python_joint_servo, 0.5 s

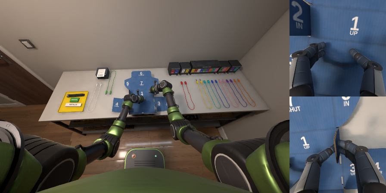R joints -7 21 69 41 -70 78, 667 -87 862, 38 2 -92, 4 -100 0, 0, tips 0 -8 144, 12 7 146, -12 8 146. L joints -15 9 77 33 -54 86, 609 61 822, 47 10 -88, 8 -99 -7, 60, tips 0 38 145, 12 -38 147, -12 -40 146. Torso joints 704. Base. Head 0 58. Camera 96 0 1696, 53 0 -85, 0 -100 0
right.servo_j([-0.118, 0.362, 1.196, 0.721, -1.215, 1.361])
right.gripper.move(0.000)
right.move_thumb(0.000, -0.008, 0.144)
right.move_index(0.012, 0.007, 0.146)
right.move_middle(-0.012, 0.008, 0.146)
left.servo_j([-0.257, 0.155, 1.349, 0.580, -0.940, 1.497])
left.gripper.move(0.060)
left.move_thumb(0.000, 0.038, 0.145)
left.move_index(0.012, -0.038, 0.147)
left.move_middle(-0.012, -0.040, 0.146)
torso.move(0.704)
base.move(0.000, 0.000, 0.000)
head.move(0.000, 1.012)

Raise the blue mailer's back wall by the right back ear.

right.servo_j([-0.126, 0.213, 1.380, 0.713, -1.246, 1.399])
right.move_thumb(0.000, 0.011, 0.134)
right.move_index(0.012, -0.007, 0.139)
right.move_middle(-0.012, -0.007, 0.139)
left.servo_j([-0.252, 0.171, 1.269, 0.607, -0.904, 1.459])
left.gripper.move(0.067)
left.move_thumb(0.000, 0.047, 0.147)
left.move_index(0.012, -0.037, 0.147)
left.move_middle(-0.012, -0.034, 0.149)
torso.move(0.703)
head.move(0.003, 1.011)
